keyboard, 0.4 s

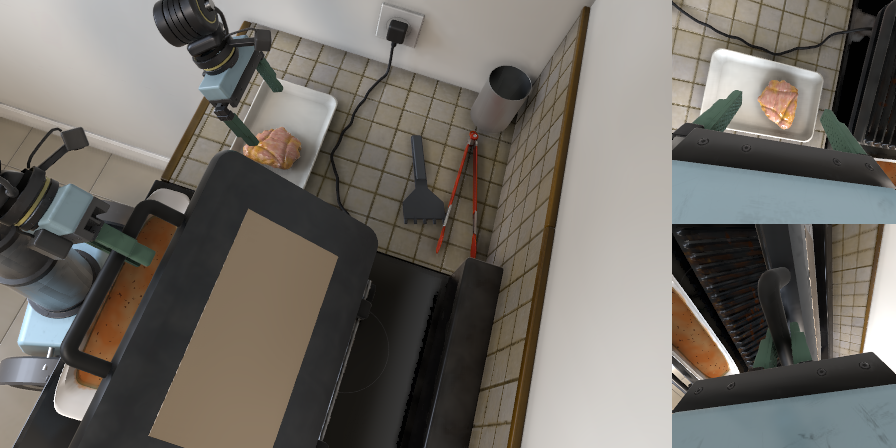R -196 630 221, 71 67 -21, 64 -74 -21, 18. L -65 765 539, 50 85 -16, -31 0 -95, 110. Camera 883, 7 92 40, 100 -8 0

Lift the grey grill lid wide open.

R> d1 r1 x17
